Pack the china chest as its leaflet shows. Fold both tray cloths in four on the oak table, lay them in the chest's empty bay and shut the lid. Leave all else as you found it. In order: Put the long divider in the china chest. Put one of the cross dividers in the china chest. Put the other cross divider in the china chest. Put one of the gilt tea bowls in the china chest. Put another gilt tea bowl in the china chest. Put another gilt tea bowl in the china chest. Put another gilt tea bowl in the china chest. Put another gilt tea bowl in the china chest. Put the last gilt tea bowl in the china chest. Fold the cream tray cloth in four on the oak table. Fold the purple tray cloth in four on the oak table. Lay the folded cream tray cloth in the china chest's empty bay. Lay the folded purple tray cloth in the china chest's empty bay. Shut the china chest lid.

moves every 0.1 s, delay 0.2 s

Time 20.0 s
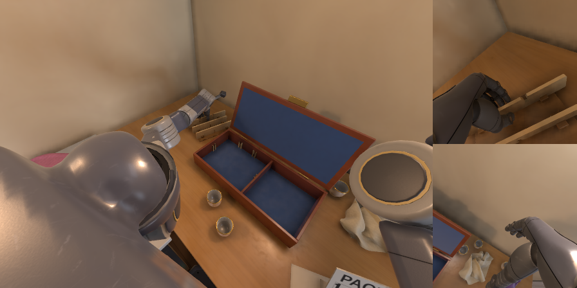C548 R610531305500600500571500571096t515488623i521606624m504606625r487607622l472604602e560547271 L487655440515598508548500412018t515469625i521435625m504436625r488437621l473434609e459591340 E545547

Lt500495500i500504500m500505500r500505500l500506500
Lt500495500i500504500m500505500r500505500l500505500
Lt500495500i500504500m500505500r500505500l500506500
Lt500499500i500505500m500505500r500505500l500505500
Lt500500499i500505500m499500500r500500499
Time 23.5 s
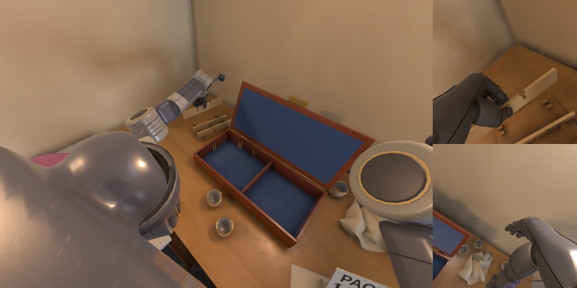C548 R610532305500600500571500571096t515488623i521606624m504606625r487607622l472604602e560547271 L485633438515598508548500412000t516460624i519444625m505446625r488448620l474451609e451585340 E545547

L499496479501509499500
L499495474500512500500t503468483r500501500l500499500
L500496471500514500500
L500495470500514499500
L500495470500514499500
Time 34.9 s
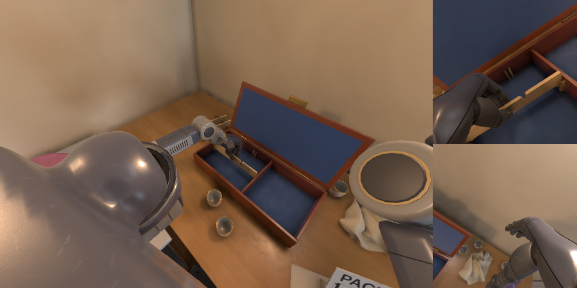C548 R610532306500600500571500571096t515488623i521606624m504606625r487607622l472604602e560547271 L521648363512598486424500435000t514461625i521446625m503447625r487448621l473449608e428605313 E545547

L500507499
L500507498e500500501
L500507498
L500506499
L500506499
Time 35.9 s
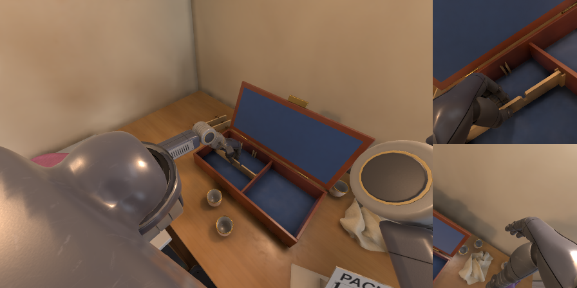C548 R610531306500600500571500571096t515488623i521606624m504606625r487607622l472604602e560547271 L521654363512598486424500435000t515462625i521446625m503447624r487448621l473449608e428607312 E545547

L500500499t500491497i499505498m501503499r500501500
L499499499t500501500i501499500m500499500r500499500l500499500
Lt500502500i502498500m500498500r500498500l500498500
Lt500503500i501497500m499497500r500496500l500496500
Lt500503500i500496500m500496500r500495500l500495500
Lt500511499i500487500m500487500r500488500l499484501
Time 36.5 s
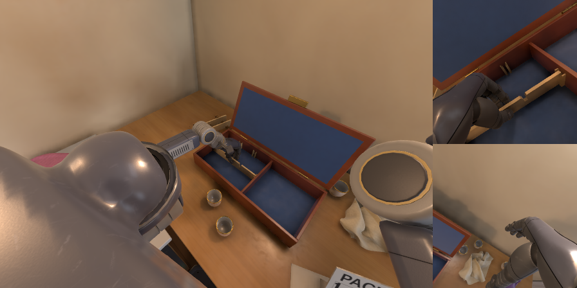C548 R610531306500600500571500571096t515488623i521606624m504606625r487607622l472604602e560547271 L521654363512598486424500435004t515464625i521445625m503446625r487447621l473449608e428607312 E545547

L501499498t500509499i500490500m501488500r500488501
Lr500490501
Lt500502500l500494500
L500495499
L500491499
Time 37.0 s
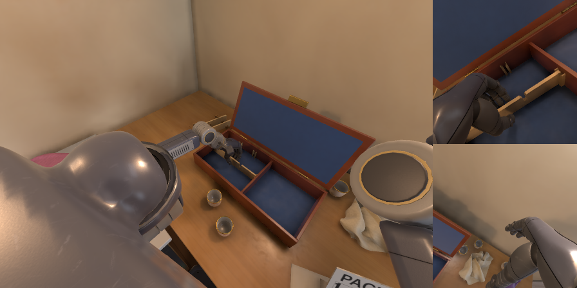C548 R610531306500600500571500571096t515488623i521606624m504606625r487607622l472604602e560546271 L521654363512598486424500435026t515474624i521433625m503433625r487434622l472433609e428607312 E545547

L500484499
L500478499
L500473499
L498471500
L495473503500497500500e496486508
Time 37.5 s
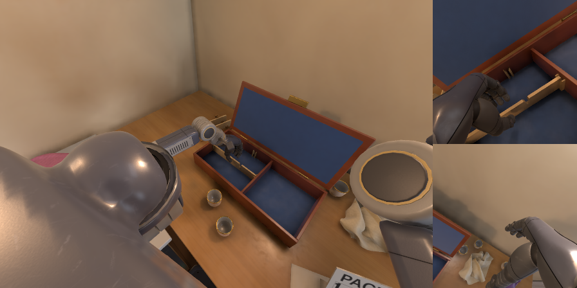C548 R610531306500600500571500571096t515488623i521606624m504606625r487607622l472604602e560546271 L521648363512598486424500435027t515474624i521433625m504432625r487432622l472429609e428605314 E545547

L492478508500493501500
L488484513500490500500
L484489516500487500500
L481492519500485500500
L480494520501485500500
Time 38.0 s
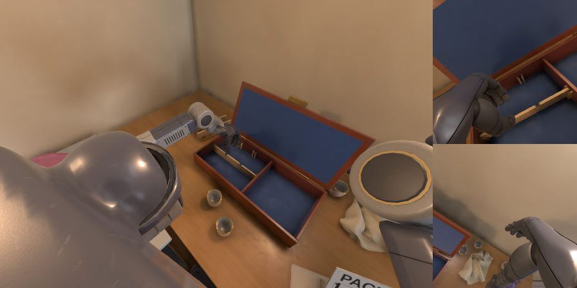C548 R610531306500600500571500571096t515488623i521606624m504606625r487607622l472604602e560547271 L518635367513598487430499429027t515474624i521433625m504432625r487432622l472429609e426599317 E545547

L480494521501485501500e497496500
L480494521500484501500e498494502
L481494521500484500500e499496502
L481494520501484500500e500497502
L480494520501484500500
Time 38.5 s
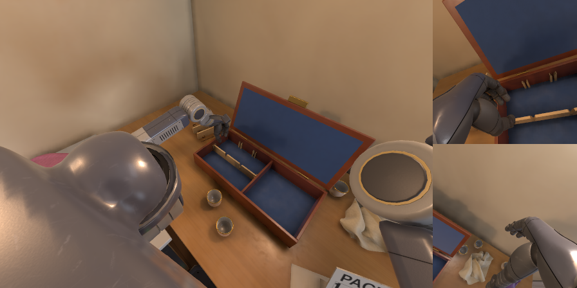C548 R610532306500600500571500571096t515488623i521606624m504606625r487607622l472604602e560547271 L507632379515598491454499411027t515474624i521433625m504432625r487432622l472429609e424598315 E545547

L480494521500484500500
L481494521500484501500
L482495522500484501500
L484499524501485500500e505495510
L488503526501485500500
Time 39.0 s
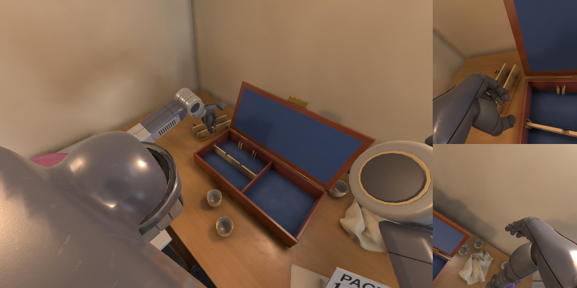C548 R610532306500600500571500571096t515488623i521606624m504606625r487607622l472604602e560547271 L496629391517598496484499401027t515474624i521433625m504432625r487432622l472429609e424596317 E545547

L491507530500484501500
L494510533500484501500
L495512534501484500500
L496513534501484500500e523496519
L497512531501486500500e523494519
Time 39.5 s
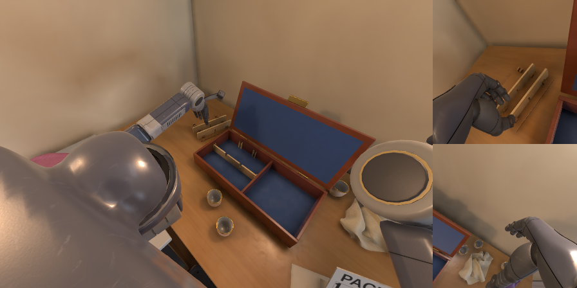C548 R610531306500600500571500571096t515488623i521606624m504606625r487607622l472604602e560546271 L489632408517599501514499401027t515474624i521433625m504432625r487432622l472429609e430594324 E545547

L497509526501488500500
L498506518501492500500
L499503510501495501500
L499501504
L500499500500499500500
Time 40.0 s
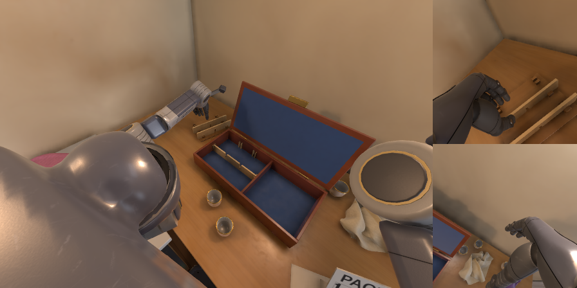C548 R610531305500600500571500571096t515488623i521606624m504606625r487607622l472604602e560547271 L487638424516599506537499407027t515474624i521433625m504432625r487432622l472429609e441592332 E545547

hold
hold
L500501498
L500505498501499500500
L500509498501498500500
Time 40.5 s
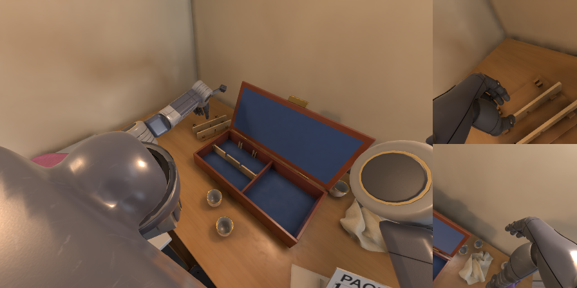C548 R610531305500600500571500571096t515488623i521606624m504606625r487607622l472604602e560547271 L487639426516599506540499408027t515474624i521433625m504432625r487432622l472429609e443592334 E545547

L500513498501498500500
L501516499500498500500
L500517499500498500500
L500516498
L500515498501499500500e504503500
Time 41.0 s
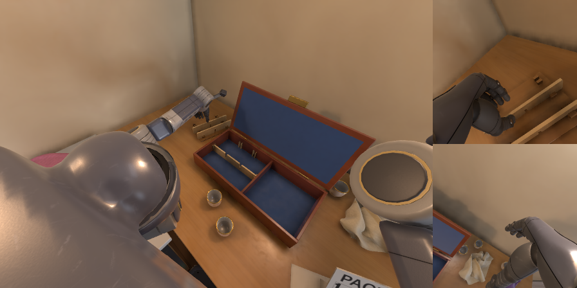C548 R610531306500600500571500571096t515488623i521606624m504606625r487607622l472604602e560547271 L487645426515599507542500409027t515474624i521433625m504432625r487432622l472429609e444595333 E545547

L500513499
L500510499
L500507498
L500504498
L500501499
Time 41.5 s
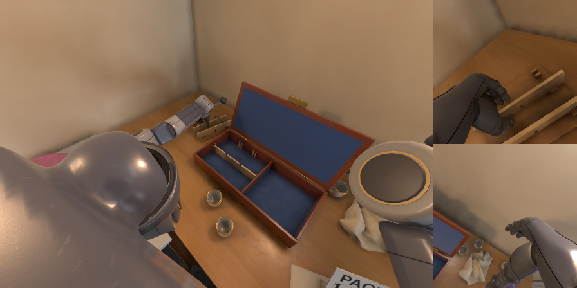C548 R610532305500600500571500571096t515488623i521606624m504606625r487607622l472604602e560547271 L487654426515598508544501410027t515474624i521433625m504432625r487432622l472429609e446598332 E545547

hold
hold
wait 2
Lt500494500i500503500m500504500r500505500l500505500
hold
Li500503500m500504500r500506500l500505500
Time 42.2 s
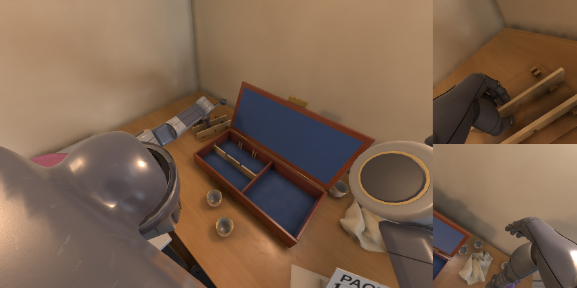C548 R610532305500600500571500571096t515488623i521606624m504606625r487607622l472604602e560547271 L487655426515598508544501410027t515474624i521433625m504432625r487432622l472429609e446599332 E545547

Lt500496500i500504500m500504500r500506500l500506500
Lt500496500m500504500r500506500l500506500
Lt500496500i500504500m500504500r500506500l500506500
Lt500496500i500504500m500504500r500506500l500506500
Lt500496500i500504500m500504500r500506500l500506500
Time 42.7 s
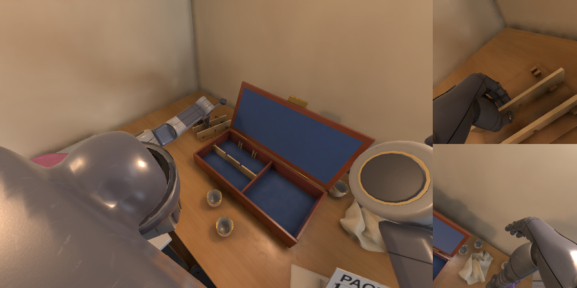C548 R610532305500600500571500571096t515488623i521606624m504606625r487607622l472604602e560547271 L487655426515598508544501410013t515466624i521438625m504439625r487441622l472439609e446599332 E545547

Lt500496500i500504500m500504500r500505500l500506500
Lt500496500i500504500m500505500
Lt500501500i500504500m500505500r501501499
Li500499500m500505500
Lt501490497i500503499m500501499r501502499
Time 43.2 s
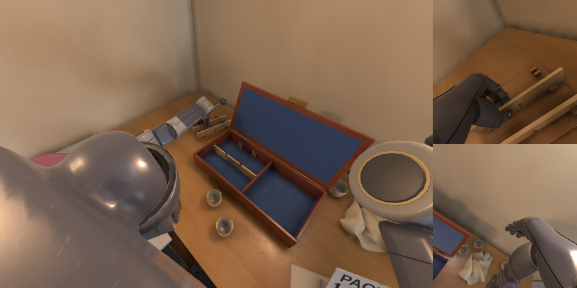C548 R610532306500600500571500571096t515488623i521606624m504606625r487607622l472604602e560547271 L487655426515598508544501410004t515463625i521443625m504445625r487447622l472447610e446599332 E545547

Lt503472488i499511495m501504497r500503499
Lt505459478i498520491m501508495r500504498
Lt506458475i498522489m501511494r501506497
Lt505460476m501512494r501507497
Li495522489
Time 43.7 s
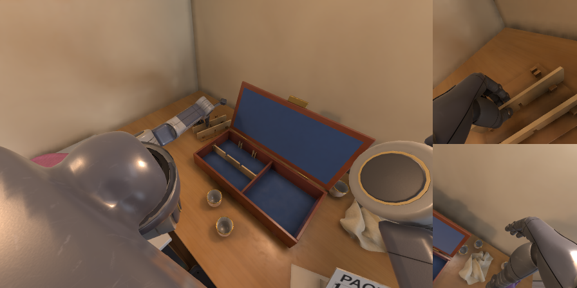C548 R610532306500600500571500571096t515488623i521606624m504606625r487607622l472604602e560547271 L487655426515598508544501410000t516460624i524444625m504446625r487447622l472447609e446599332 E545547

Lr501507497
Lt504461477i498523488
hold
hold
L500497498
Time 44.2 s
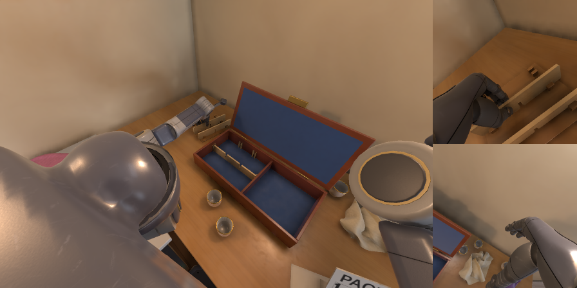C548 R610532305500600500571500571096t515488623i521606624m504606625r487607622l472604602e560547271 L487655426515598508544501410000t517459624i520444625m505446625r487449621l472447609e446599332 E545547

L500495498
L500492499
L499489498
L498485496t503462478i499525488r501506497
L496481494500499500500
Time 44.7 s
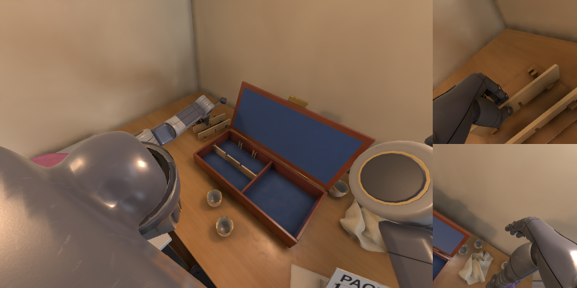C548 R610532305500600500571500571096t515488623i521606624m504606625r487607622l472604602e560547271 L487653425515598508544501410000t517459624i520443625m505446625r488449621l472447609e446598332 E545547

L494478492
L493476490500499500500e488493498
L491476486500498500500t501463478i498526487e485493496
L489476482500498500500
L489478477500497500500
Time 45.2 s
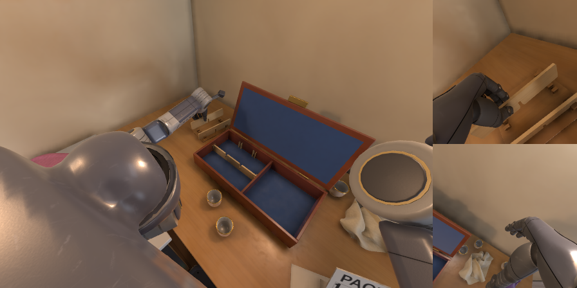C548 R610531306500600500571500571096t515488623i521606624m504606625r487607622l472604602e560547271 L484642422515598509545501411000t518458624i521443626m505446625r488450621l472447609e441596331 E545547

L489482472500496500500
L490487468500495500500
L493491464500494500500e486505485
L499494462500493500500t500463478i499527486m500511494r501503499e490506487
L505496462499494500500e495508489
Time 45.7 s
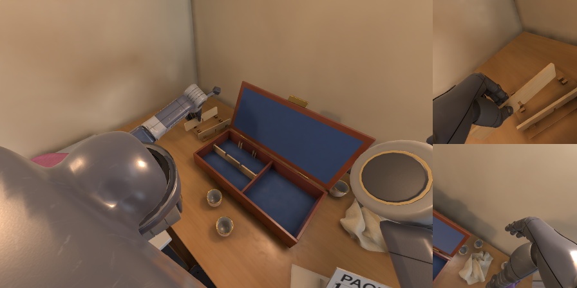C548 R610531306500600500571500571096t515488623i521606624m504606625r487607622l472604602e560546271 L479632408515598511552501415000t518458624i520443626m505447625r488451620l472447609e432596324 E545547

L512498463499496500500e500509493
L519500465500497500500e505508498
L525501467500497500500e510508503
L530501468t499463478r500504498e515507507
L531501468499499500500e517507509
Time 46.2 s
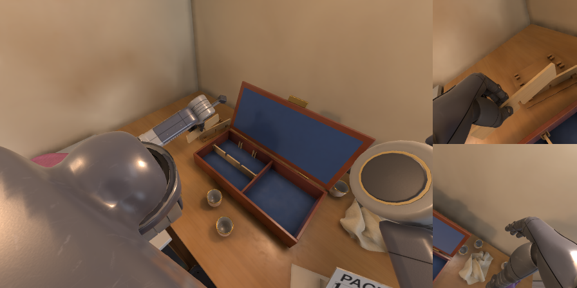C548 R610532306500600500571500571096t515488623i521606624m504606625r487607622l472604602e560547271 L485631388514598512560502420000t517458624i520443626m504447625r488450621l472447609e429601318 E545547

L531501468499498500500e520507511
L530500469500498500500e522507511
L529500470e523507509
L527501472500499500500t498464479r501505498e523507509
L525502474e523505509
